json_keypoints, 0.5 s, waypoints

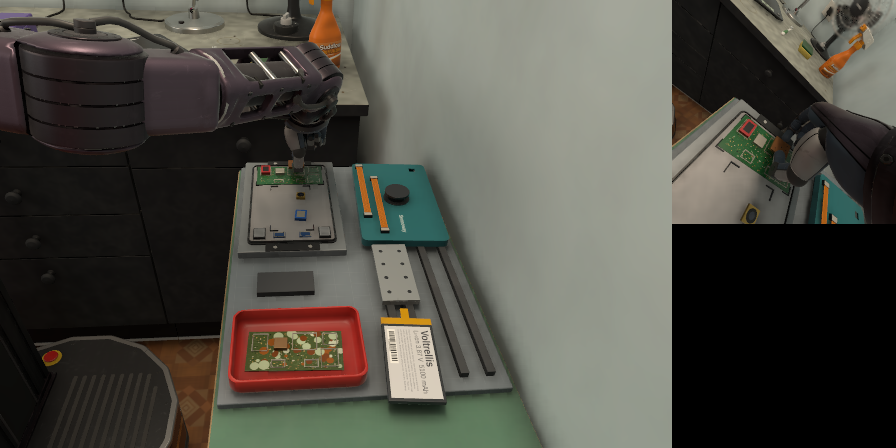R 540 16 916, 0 -1 -100, 0 100 -1, 8, tips 14 24 91, 15 52 92, 6 38 55, -8 34 50, -18 34 45. Base. Camera 520 -646 1317, 10 78 -61, 99 -9 5
{"arm": {"points": [539.3, 17.5, 1035.8, 539.5, 1.7, 916.0, 539.5, 30.1, 915.6], "thumb": [14.4, 23.6, 90.9], "index": [14.8, 51.8, 92.0], "middle": [5.7, 37.6, 55.3], "ring": [-8.0, 34.3, 50.3], "little": [-18.1, 33.7, 45.2]}, "base": [0.0, 0.0, 0.000]}

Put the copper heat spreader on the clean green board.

{"arm": {"points": [545.2, 15.9, 1028.3, 540.1, 4.4, 908.4, 539.8, 28.4, 908.5], "thumb": [14.4, 25.1, 89.6], "index": [15.9, 47.8, 89.6], "middle": [5.7, 37.1, 55.9], "ring": [-8.0, 34.4, 50.2], "little": [-17.9, 33.7, 45.1]}, "base": [-0.2, 0.2, 0.000]}
